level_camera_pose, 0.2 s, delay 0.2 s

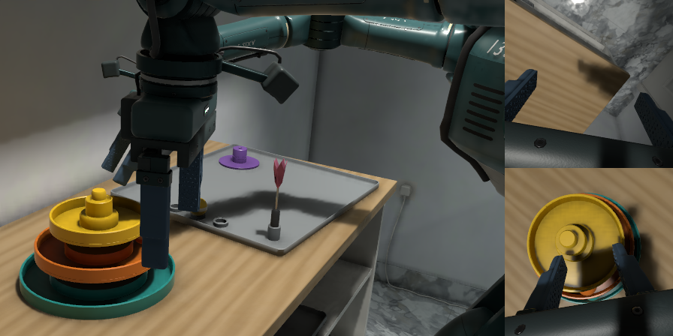R -187 339 922, -45 86 -23, -47 -1 88, 52. L -53 236 514, 0 100 0, -13 0 -99, 110. Base. Camera 511, 2 33 94, 100 -7 0
R453585480455586477453499588052 L487559379500600500487500401110 B500500500

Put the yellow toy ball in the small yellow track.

R465592502456587476452500588052
